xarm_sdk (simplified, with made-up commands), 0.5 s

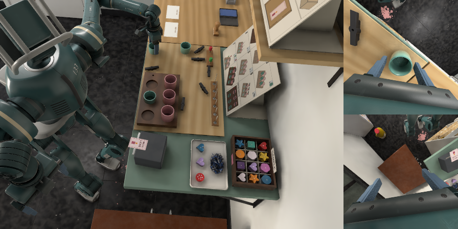R 356 -322 317, 0 0 -100, 0 100 0, 110. L 164 537 40, 0 1 -100, -76 65 0, 73. Base. Camera 719 -362 1031, -23 49 -84, 88 48 4
right.set_servo_cartesian([356.4, -322.4, 316.6, -180.0, 0.0, -179.8])
right.set_gripper_position(850)
left.set_servo_cartesian([164.5, 537.1, 39.7, 180.0, 0.4, -130.3])
left.set_gripper_position(562)
base.move(0.0, 0.0, 0.0)

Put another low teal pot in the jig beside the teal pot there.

left.set_servo_cartesian([164.5, 537.2, 38.7, 180.0, 0.5, -130.3])
left.set_gripper_position(376)
base.move(-0.1, 0.2, 0.0)
